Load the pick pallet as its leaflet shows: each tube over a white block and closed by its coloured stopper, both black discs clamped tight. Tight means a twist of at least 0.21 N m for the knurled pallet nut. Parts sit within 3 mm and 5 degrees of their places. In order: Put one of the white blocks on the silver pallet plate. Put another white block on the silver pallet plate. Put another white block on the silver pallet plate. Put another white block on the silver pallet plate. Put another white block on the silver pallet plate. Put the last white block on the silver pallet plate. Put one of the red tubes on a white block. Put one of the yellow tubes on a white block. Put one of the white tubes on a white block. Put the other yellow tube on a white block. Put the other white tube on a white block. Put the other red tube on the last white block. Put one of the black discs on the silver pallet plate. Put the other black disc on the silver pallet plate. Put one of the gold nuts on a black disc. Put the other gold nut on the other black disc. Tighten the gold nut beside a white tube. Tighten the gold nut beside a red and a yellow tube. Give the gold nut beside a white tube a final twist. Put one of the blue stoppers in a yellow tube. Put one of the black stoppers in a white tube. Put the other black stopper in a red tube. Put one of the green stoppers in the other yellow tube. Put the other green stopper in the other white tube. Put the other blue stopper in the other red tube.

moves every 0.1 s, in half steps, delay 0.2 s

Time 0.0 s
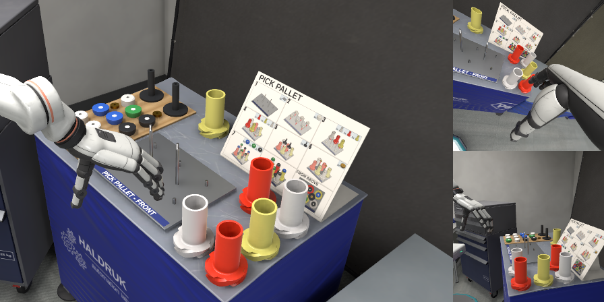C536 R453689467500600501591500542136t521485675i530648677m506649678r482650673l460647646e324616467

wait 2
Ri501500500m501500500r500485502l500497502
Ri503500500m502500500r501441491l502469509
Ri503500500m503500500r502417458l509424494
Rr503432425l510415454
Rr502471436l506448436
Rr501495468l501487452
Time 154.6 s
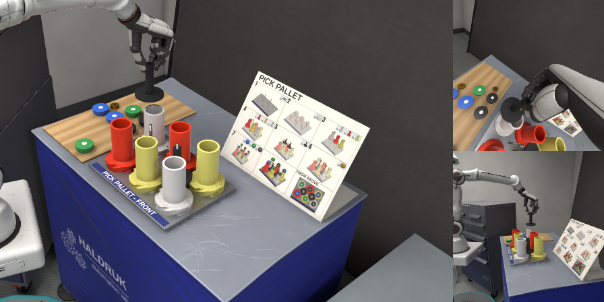C536 R453686608500600502569499573015t522547676i534583678m509582678r486561579l469559572e367616497

R513490402496502501500
R510508422
R507524444496502501500
R504530471
R502526489497502499500
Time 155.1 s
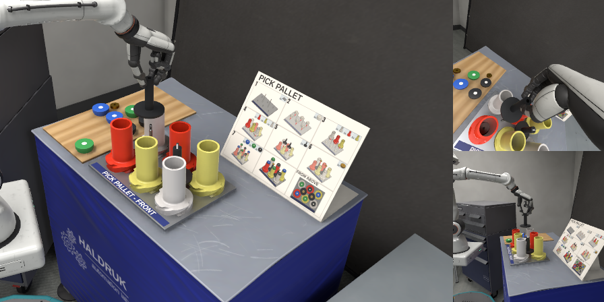C536 R456685585500600502570499571015t522547676i534583678m509582678r486561579l469559572e359615488

R500516496
hold
Rt501532488m499482491
hold
hold
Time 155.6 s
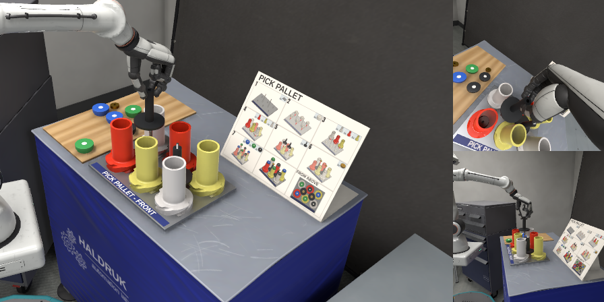C536 R457691581500600501571499570015t522547676i534583678m509582678r486561579l469559572e358616487

hold
hold
R500500500
hold
hold
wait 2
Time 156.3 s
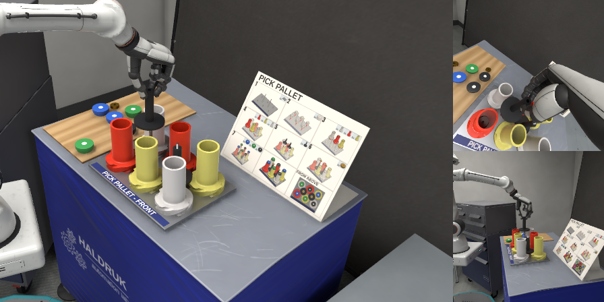C536 R457691581500600501571500570015t522546676i534582678m509582678r486561579l469559572e358615487

R500502496501500497500
R502506495500500496500
R501508497
R499508498
R499508498
R499508498
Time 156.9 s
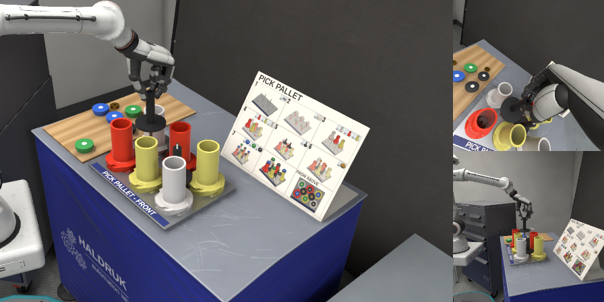C536 R457692581502600501571498570015t522546676i534582678m509582678r486561579l469559572e357616487

R499510498
R499510498
R499508498
R499508498
R499508498
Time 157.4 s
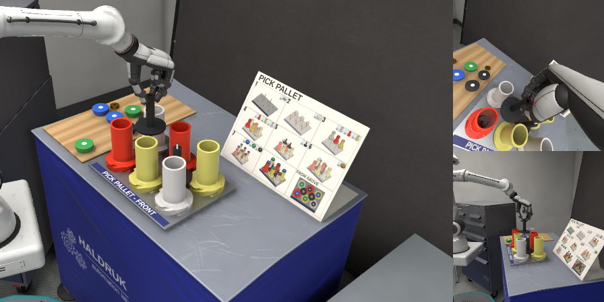C536 R457695581502600501571498570015t522546676i534582678m509582678r486561579l469559572e358616487

R499508498
R499508498
R499510498
R499510498
R499506498
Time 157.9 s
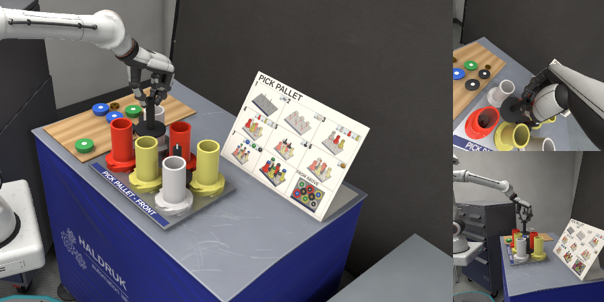C536 R457698581502600501571498570015t522546676i534582678m509582678r486561579l469559572e358615487

hold
hold
R499510498
R499524498t501531488i497485494m498481490
R499540498
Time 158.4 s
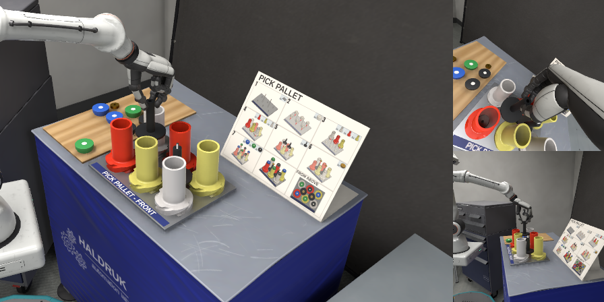C536 R457700581502600501571498570015t522546676i534582678m509582678r486561579l469559572e358615488

R499550498
R499556498
R501556497
R499554498
R499544498
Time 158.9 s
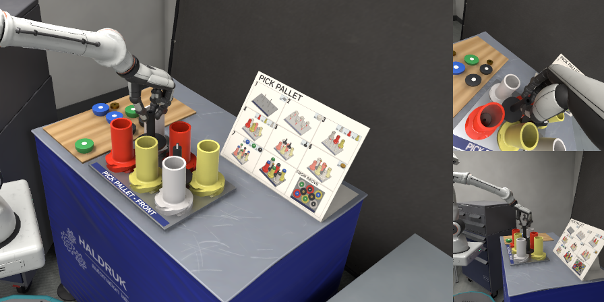C536 R457713581502600500571499570014t521547676i534583678m507581677r486561579l469559572e362615491

R499536498
R501526497
R499518498
R499510498
R501504497
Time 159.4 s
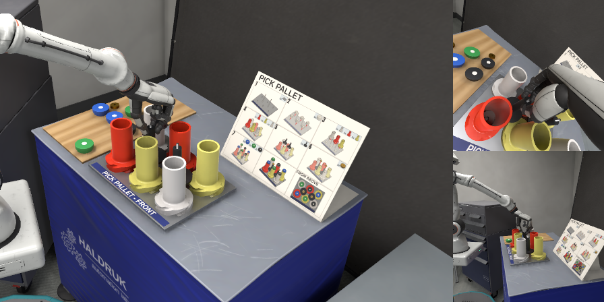C536 R457724581502600500571498570013t521547676i534582678m507581677r486561579l469559572e365615493

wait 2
Rt500516495i498492497m501492496
Rt500501500i500500501m500499500
R499500498t500499500i500501500m500501500
R499496496t500499500i500502500m499501500
R499484496t500499499i500502499m500502499
R499464498t500498500i500502500m500502500
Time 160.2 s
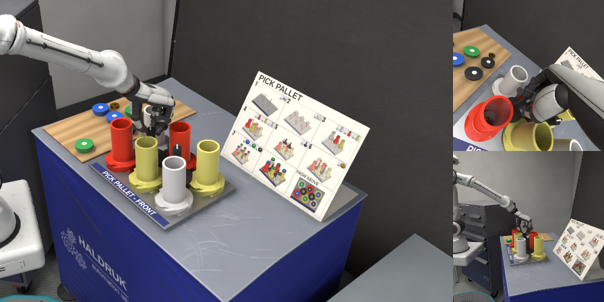C536 R457724581502600501571498570018t522544676i535584678m507582678r486561579l469559572e365615493

R500436506500502500500t500492500i500510500m500511500r500500504l501498504
R499422520500506500500t500489500i499513500m501515500r500498505
R495434551501510502500t500493500m501512500r500497510l501497508
R494458583499514503500m501506501l500499505
R494488600498516501500r500500505l500499503
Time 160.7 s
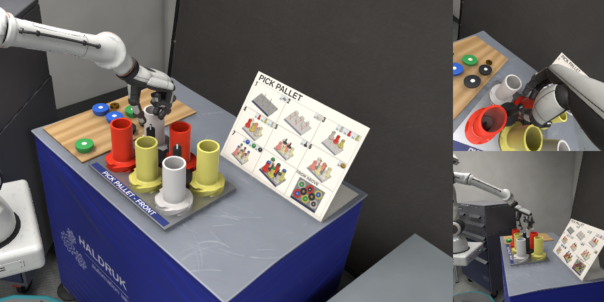C536 R457711584502600501573498568040t521535676i534596678m508595677r486559584l469557576e362615490

R494508605500516500500m501501500r500500503l501500502
R492516605503518501500m501500500r500500503l501500502
R492516605502518499500l501500502
R492518605502518499500r500499502l500500503
R493520603502520499500
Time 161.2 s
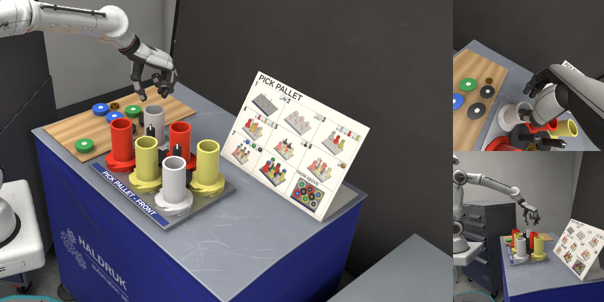C536 R455710612500600500584500555044t521534676i534599678m509599678r486558592l470556582e373617505

R494528600502520499500
R493538596502518499500
R493556586503518501500
R495570574504518499500
R495582557504516499500
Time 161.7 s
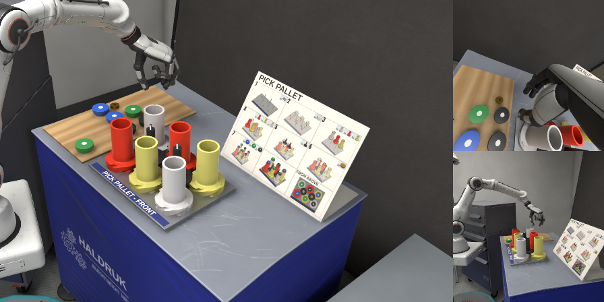C536 R453719640499600499592501538044t521534676i534599678m509599678r486557594l469556585e382627530

R496586540502514499500
R498580522502512499500
R497566510502508499500
R498548501502504499500
R499532498502504499500
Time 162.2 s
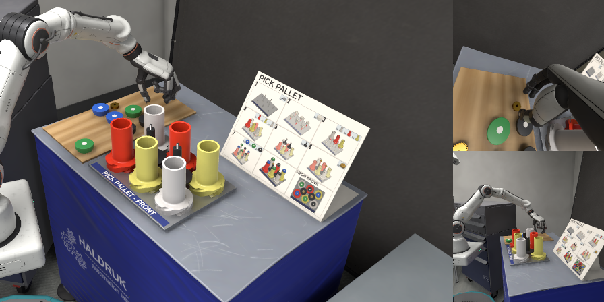C536 R453741653499600499597501524044t521534676i534599678m509599678r486557594l469556585e386640548

R499514498
hold
hold
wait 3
R500496496
hold
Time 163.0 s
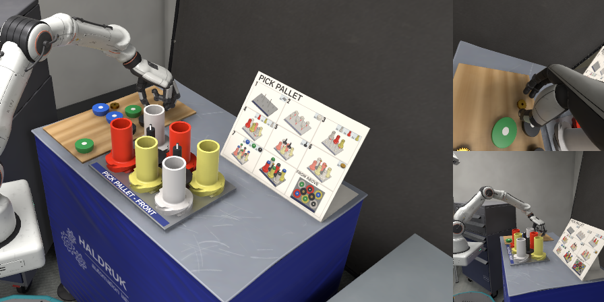C536 R452747653499600500598501522044t521534676i534599678m509599678r486557594l469556585e387643551

hold
hold
R497508499t500504500i500496500m500495500
R497518499
R499524498t500504500i500496500m500495500
R499524498t500503500i500496500m500495500
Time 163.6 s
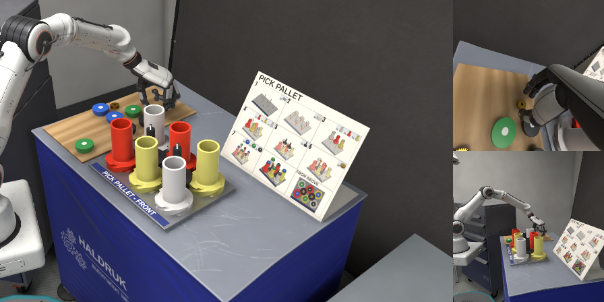C536 R453748653499600500598501522042t521535676i534598678m509598678r486557594l469556585e387643551

R499520498t500503500i500496500m500495500
R499514498t500503500i500496500m500495500
Rt500503500i500496500m500495500
R499500496t500504500i500496500m500500499
Rt500499500i500496500m500501499
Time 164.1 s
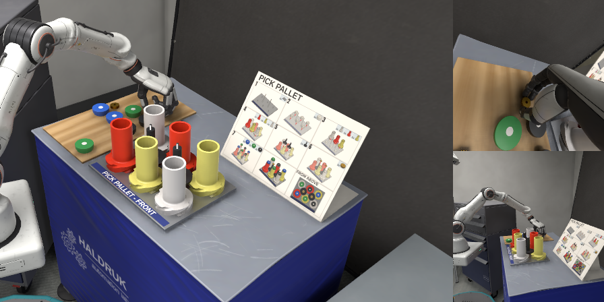C536 R453754653499600500598501522029t522540676i534591678m509589678r486557594l469556585e387646553

Ri500496500m500501500
Rt500503500i500499500m500498500
Rt501512498i499497499m500495499r500501497l501500497
Rt501519495i498494498m499492497r500500496l501501496
Rt501519494i498492497m499492496r500500496
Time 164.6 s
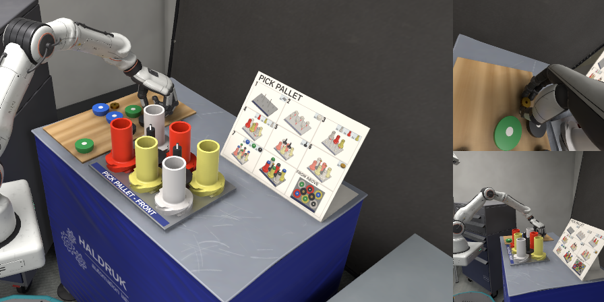C536 R453754653499600500598501522026t522540677i534587678m509589678r486557594l469556585e387646553

R499498498t501519495i499491497m499490497r500500496l501501496
R499482498t502518495r500500496
R499462496500498500500r500500496l500501497
R500432494502494499500i498491497m500491496r500501496l500501497
R501412487500490500500
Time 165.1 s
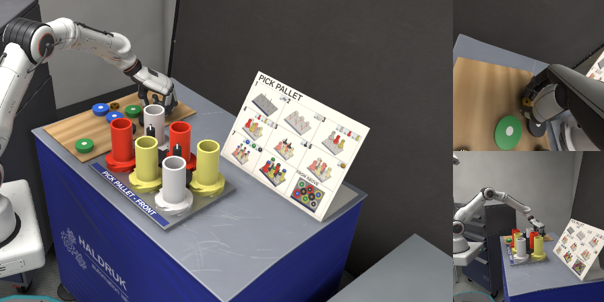C536 R453752653499600500598501522022t521544676i534587678m508588678r486557587l470557578e387644552

R506398475500486500500r499501496l500501497
R510398462501482502500
R514406446501478502500r499501497l500501497
R519416431498476501500
R523430417498476501500r500502498
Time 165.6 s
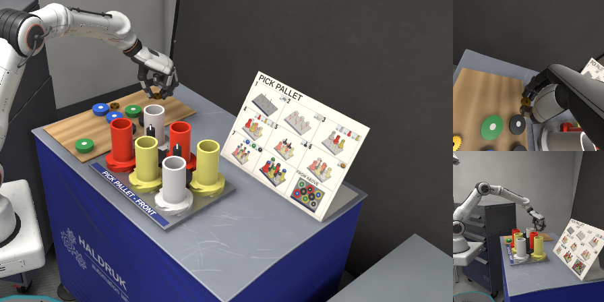C536 R454728647499600501594501535022t522544676i533587678m509588678r486558582l469559574e384631537

R524444408501474502500
R525458401501472502500
R528468398499472503500r500502499
R530474395498472501500
R529478393500472500500
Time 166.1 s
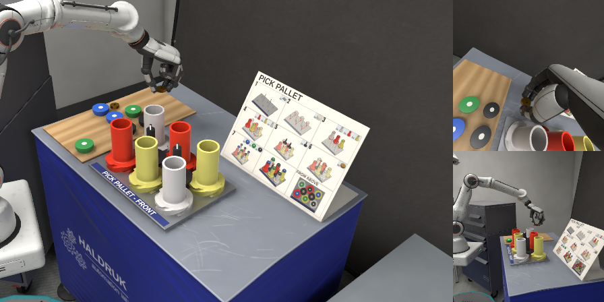C536 R460713626499600501583500555022t522544676i533587678m509588678r486560580l469559572e381622519

R526478397499472503500
R527478399499474503500
R528480398499474503500
R529480393498472501500
R530478395498474501500
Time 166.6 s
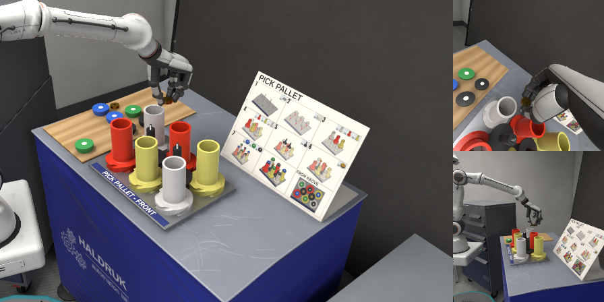C536 R468707598499600501565500576022t522544676i533587678m509588678r486561579l469559572e375617502

R529480393499476503500
R528492396497476503500
R526506403497478503500
R520530427497484503500
R511550455497488503500
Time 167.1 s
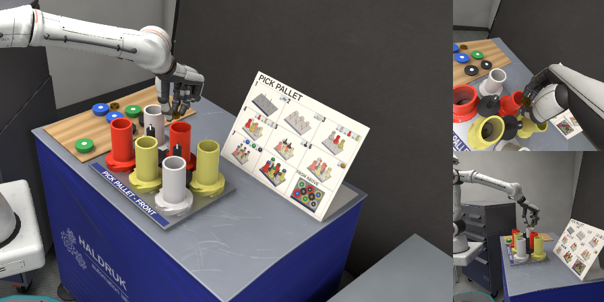C536 R477702567500600501543499590022t522544676i533587678m509588678r486561579l469559572e374616496

R503550480496492501500
R502536493498494501500
R499516498
hold
R497498499
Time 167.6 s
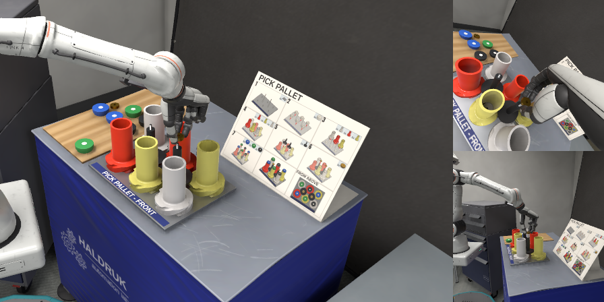C536 R479712559499600501535500594022t522544676i533587678m509588678r486561579l469559572e379617496

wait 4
R497498499
hold
hold
hold
R497502499
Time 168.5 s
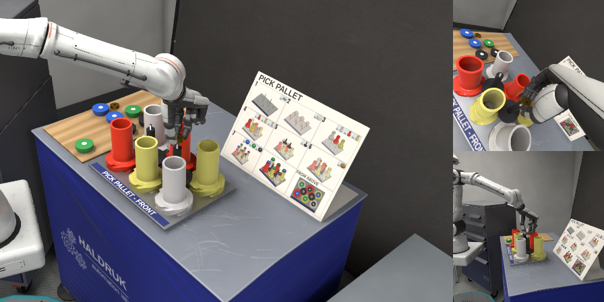C536 R479713559499600500534500594022t522544676i533587678m509588678r486561579l469559572e379617496

R496506500
R495506498
R497504497
hold
R497502499
R498502501
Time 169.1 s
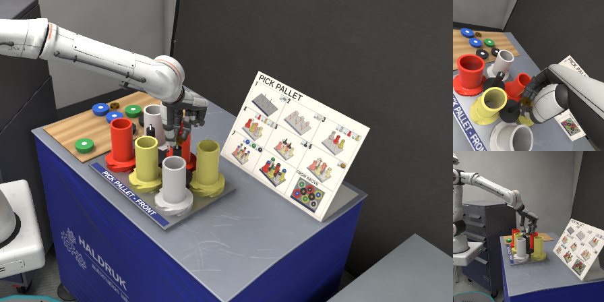C536 R479714559499600500534500594022t522544676i533587678m509588678r486561579l469559572e379617496

hold
R500502500
R502502499
R499502498
R499502496t501518495m500491496
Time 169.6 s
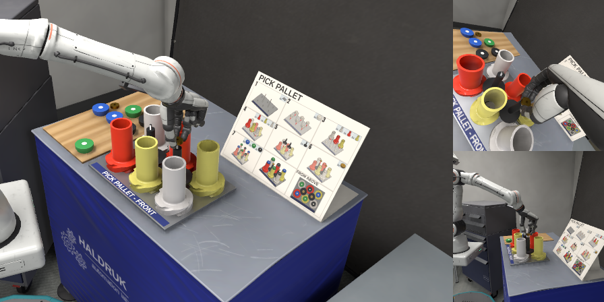C536 R479715559499600500534500594022t522544676i533586678m509587678r486561579l469559572e380617496

R497504497
R497506499
R497506499
R497506499500502500500
R497504499500514500500
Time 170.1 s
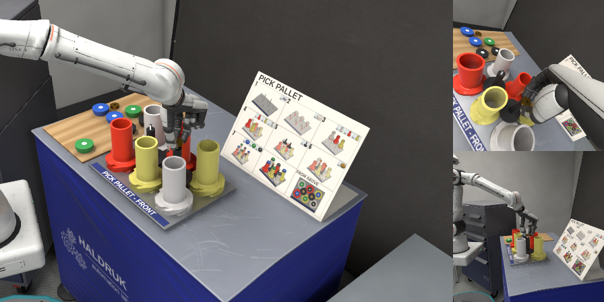C536 R479717559499600500534500594022t521544676i533586678m509588678r486561579l469559572e380617497

R497500499500528500500
R497500499500536500500
R497502499500538500500
R497502499500536500500
R497500497499534498500
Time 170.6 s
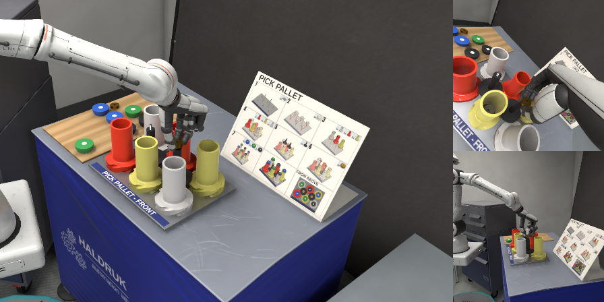C536 R479717559498600500551501586022t520544676i533586677m509588677r486561579l469559572e376616496

R497500499499522498500
hold
hold
Rt503514496i499493498m500492497
Rt501505499i500497499m500497499
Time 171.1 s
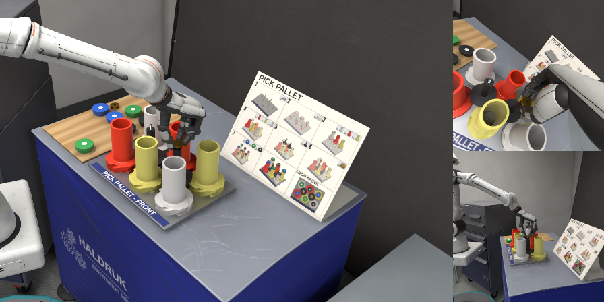C536 R479718559499600501569500572022t520544676i533586677m509588677r486561579l469559572e371616494

R497498497t500499500i500501500m500501500
R497494497t500499500m500501500
R499480498t500498500i499502500m500501500
R498462501t500498500i500502500m500501500
R494438507500498500500t500495500i500506500m500504500r500499501l500499501
R487426517500496500500t501493500i500509500m500508500r500498506l500498505
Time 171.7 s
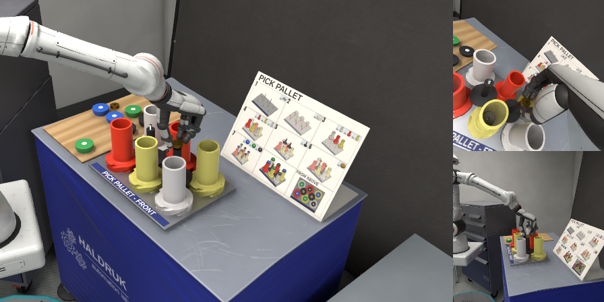C536 R479715559498600501569501572027t520542676i533589678m509591678r486561579l469559572e370616494

R470440545500490500500r500498505l500498504
R454470572498486501500t501497500r500498509l501498507
R445496588500484500500r500499506l501500505
R445514588501482502500i500501500r499500505l500500504
R445520587503480501500r500500503l500500502
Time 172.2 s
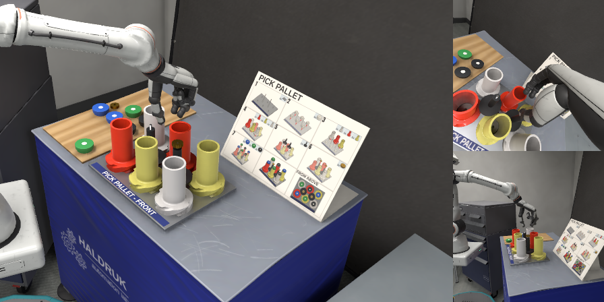C536 R471702571499600500563501577042t521535676i533598678m509599678r486558588l469556579e366615493

R445522587503478501500r500500503l500500502
R441522588503478501500l501500502
R443520589502478499500r500499502
R443520589504476499500l501499501
R443522589504476500500
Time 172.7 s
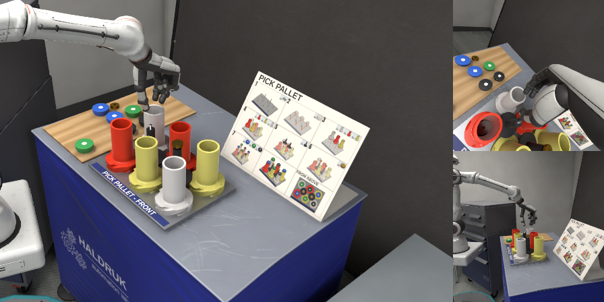C536 R455707596499600499547502588043t521534676i533599678m509599678r486558593l469557583e370616497

R445522587503476501500l500499501
R445522587503476501500
R443520589504476500500
R443520589505476502500
R445520587504476500500l501500500
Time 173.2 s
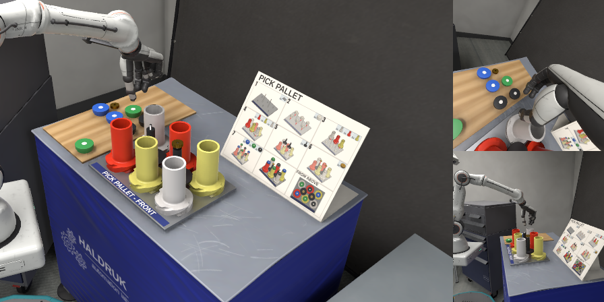C536 R440713621499600498526502597043t521534676i533599678m509599678r486557594l469555584e376618508

R445522587504476500500
R445522587504478500500
R446526584503478501500
R447540581503478501500
R453554575504480500500
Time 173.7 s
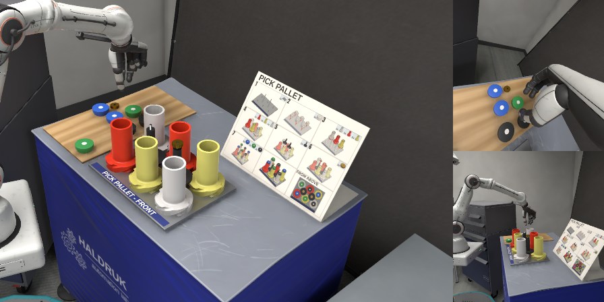C536 R425720645500600498503502600043t521534676i533599678m509599678r486557594l470556584e381624524

R462570559505482502500
R471580543505484502500
R484578525504488500500
R492566512504492500500
R498548505504494500500
